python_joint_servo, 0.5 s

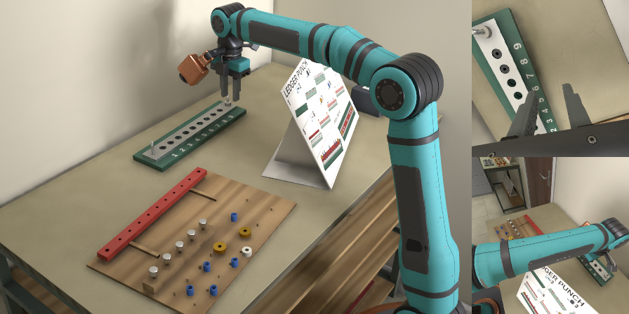R joints 9 13 82 0 85 -97, 782 -111 139, 0 0 -100, -100 3 0, 34. Base. Camera -143 1001 878, 53 -65 -55, -78 -63 0
arm.servo_j([0.153, 0.222, 1.437, -0.002, 1.476, -1.693])
arm.gripper.move(0.034)
base.move(0.000, 0.000, 0.000)

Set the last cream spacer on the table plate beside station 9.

arm.servo_j([-0.018, 0.012, 1.667, 0.004, 1.464, -1.348])
